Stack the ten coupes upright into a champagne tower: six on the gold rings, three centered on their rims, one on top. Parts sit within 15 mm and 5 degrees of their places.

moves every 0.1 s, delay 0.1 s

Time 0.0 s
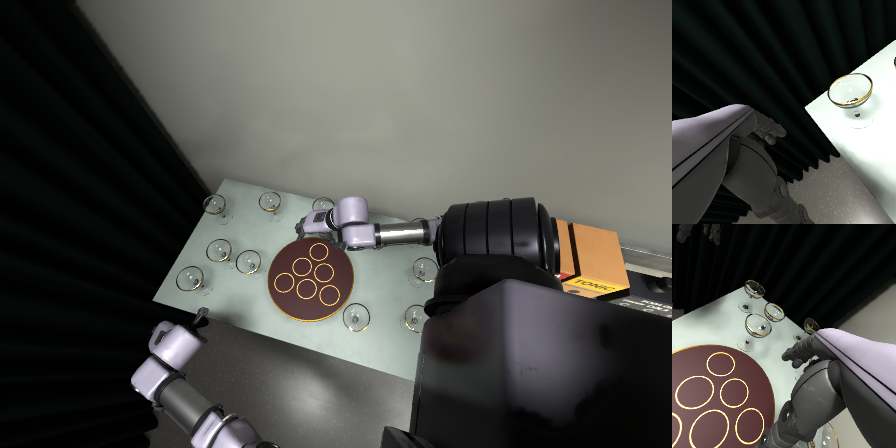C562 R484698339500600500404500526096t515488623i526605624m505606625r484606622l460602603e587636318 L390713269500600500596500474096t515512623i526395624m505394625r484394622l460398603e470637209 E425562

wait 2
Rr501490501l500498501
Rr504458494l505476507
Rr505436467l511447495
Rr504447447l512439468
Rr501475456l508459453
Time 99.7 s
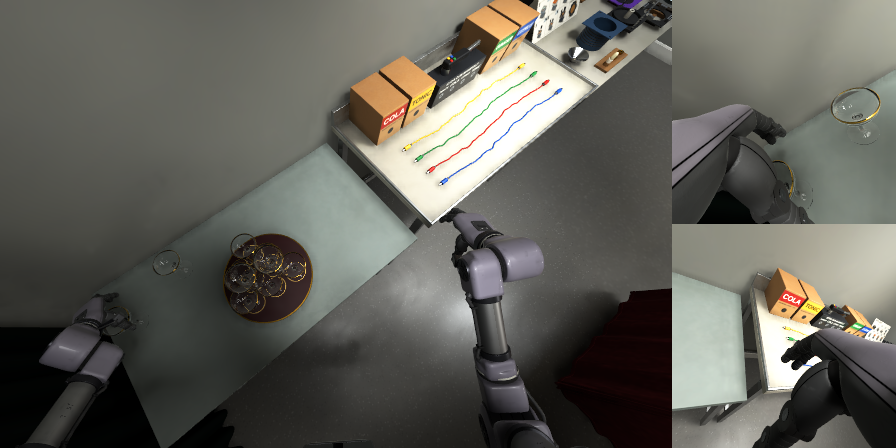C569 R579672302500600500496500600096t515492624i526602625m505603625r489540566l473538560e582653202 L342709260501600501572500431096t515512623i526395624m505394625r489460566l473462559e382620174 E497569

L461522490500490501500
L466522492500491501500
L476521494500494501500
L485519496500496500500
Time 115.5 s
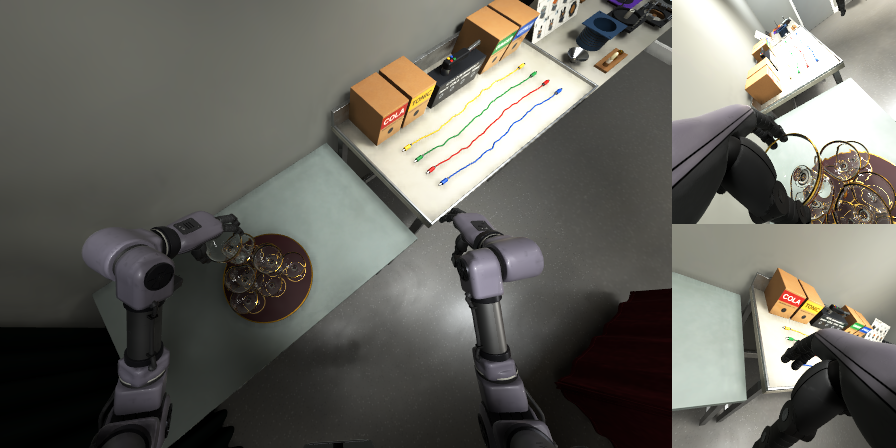C569 R579672302500600500496500600096t515492624i526602625m505603625r489540566l473538560e582654202 L435657295500600501435501424080t515499624i525404625m505403625r488457556l472460551e414650208 E497569

L502502500500501500500
hold
hold
L500509500t502483500i499508501m500508500
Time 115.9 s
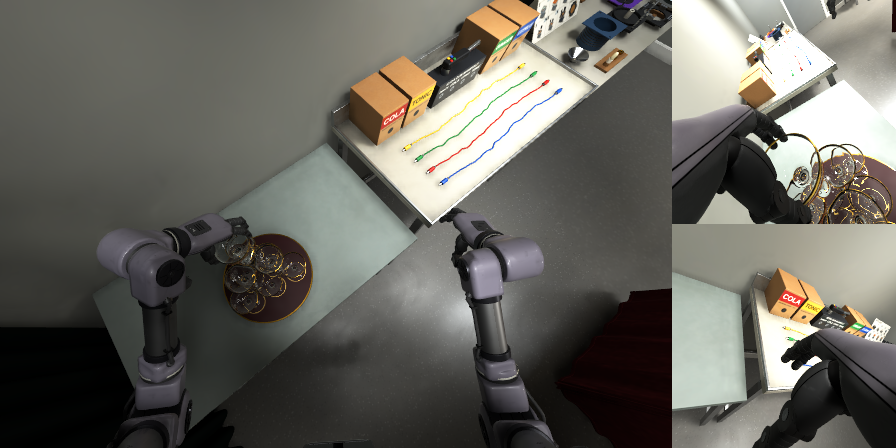C569 R575669305500600500495500600096t515492624i526602625m505603625r489540566l473538560e580650205 L434656295500600501434500425080t515499624i525404625m505403625r488457556l472460550e417649209 E497569

L500518500t502485500i499507501m500507500
L500519500t501487500i499506501m500506500
L499515500t501488501
L499511500t500489501m500505500
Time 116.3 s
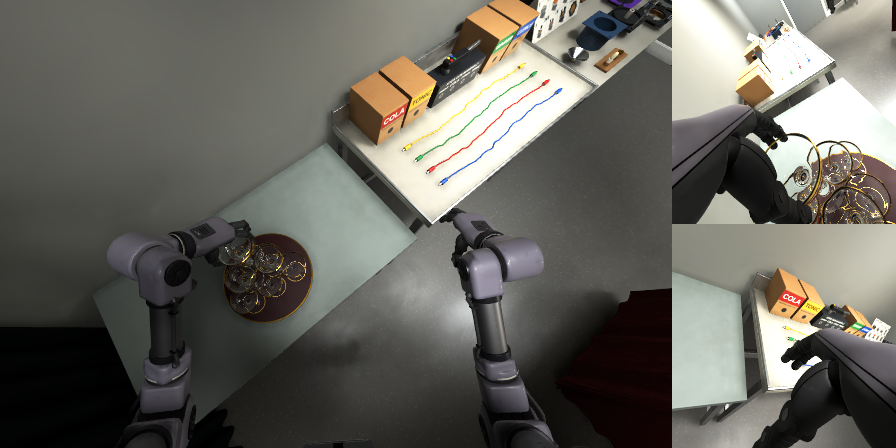C569 R579672302500600500496500600096t515492624i526602625m505603625r489540566l473538560e582653202 L438665295500600500433500425080t516499624i525404625m505403625r488457556l472460550e422653206 E497569

L500507500t500490501
Li500506501
Li500505501
Lm500504501
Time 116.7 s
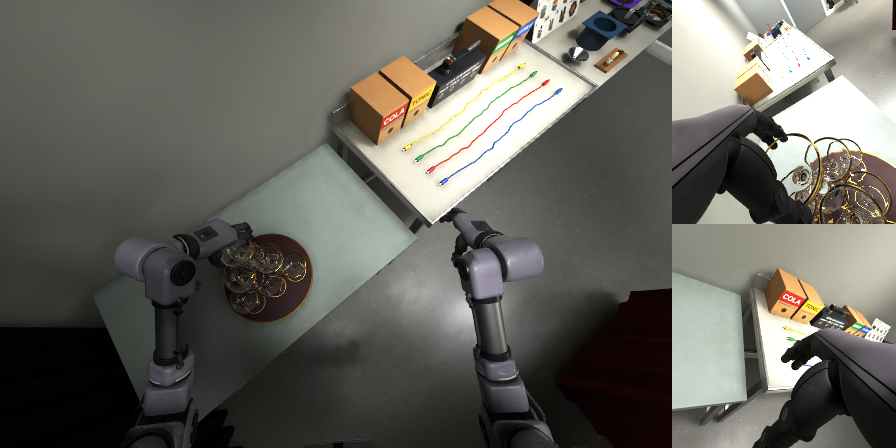C569 R579672302500600500496500600096t515492624i526602625m505603625r489540566l473538560e582653202 L438669295500600501433500425081t515500624i525404625m505404625r488457556l472460550e423653205 E497569

hold
L500501500t500492501i500504501m500503501
Lt500498500i500502500m500501499
L500501500500499500500t500501500i500501500m500500499
Li500499500m500499499
L500499500t500501500m500499500
L500496500i500498500m500498500
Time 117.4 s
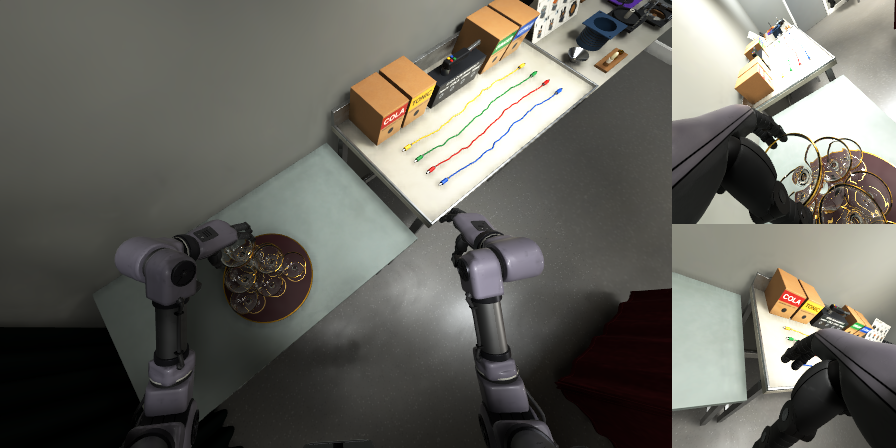C569 R575669305500600500495500600096t515492624i526602625m505603625r489540566l473538560e580650205 L434665295500600501435500424084t515502624i525403625m505403625r488457556l472460550e421650205 E497569

L500493500t500503500i500497500m500497500
L500489500t500507500i501494500m500494501r500501503l500501503
L499485501t500511498i501494499m500493500r500503506l501502505
L491483502t500508499r500503506l501502506
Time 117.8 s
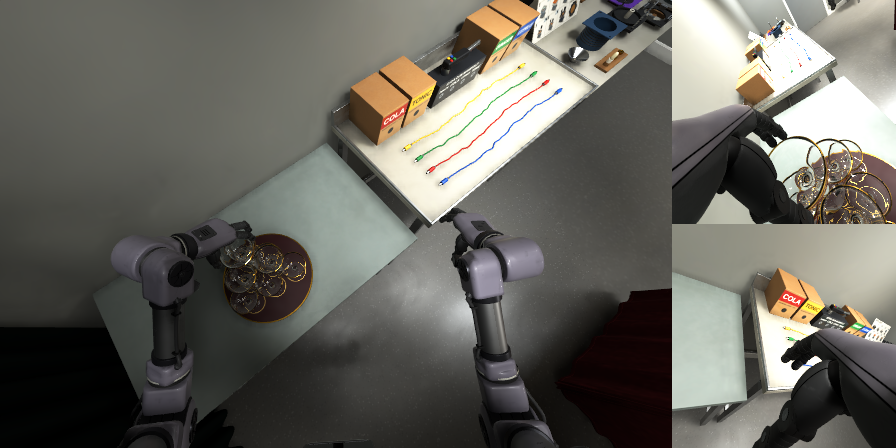C569 R579672302500600500496500600096t515492624i526602625m505603625r489540566l473538560e582653202 L438666295500600501434501425091t515505624i526399625m505399625r488457556l472460551e422653205 E497569

L481482502t500504499m500497500r500502506l500502505
L470483503i500499500r500500505l500501504
L463485504r500500504l500500503
L458487505
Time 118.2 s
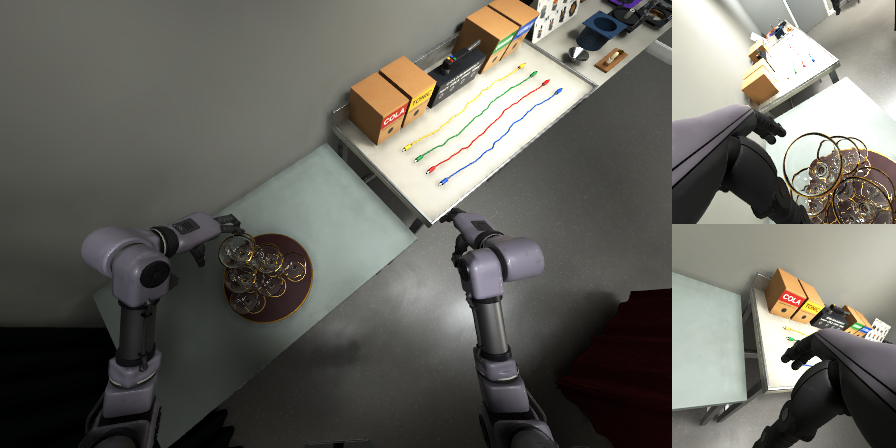C569 R579672302500600500496500600096t515492624i526602625m505603625r489540566l473538560e582653202 L430658296500600501434500425096t515513623i526395624m505394625r489460564l473463558e404645206 E497569

L455489505
L454491505
L453492505500501500500
L457494505
